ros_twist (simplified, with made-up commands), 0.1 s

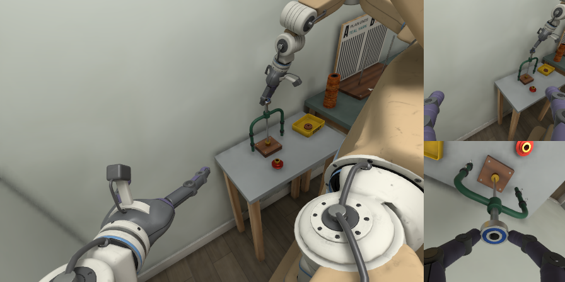R 456 -220 273, 36 3 -93, -9 100 0, 32, tips 0 -25 146, 0 24 147. L 309 331 479, 60 -69 -40, -75 -66 1, 126, tips 0 75 146, 0 -74 147. Base. Camera 29 421 779, 59 -46 -66, -73 -66 -19

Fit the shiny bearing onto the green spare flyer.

right_twist: {linear: {x: -0.003, y: 0.003, z: -0.031}, angular: {x: 0.00, y: 0.00, z: 0.00}}
right_gripper: {position: 0.018}
right_thumb: {thumb_x: 0.000, thumb_y: -0.015, thumb_z: 0.005}
right_index: {index_x: 0.000, index_y: 0.015, index_z: 0.005}
left_twist: {linear: {x: -0.005, y: 0.001, z: 0.001}, angular: {x: 0.00, y: 0.00, z: 0.00}}
left_gripper: {position: 0.126}
left_thumb: {thumb_x: 0.000, thumb_y: 0.000, thumb_z: 0.000}
left_index: {index_x: 0.000, index_y: 0.000, index_z: 0.000}
cmd_vel: {linear: {x: 0.000, y: 0.000}, angular: {z: 0.00}}
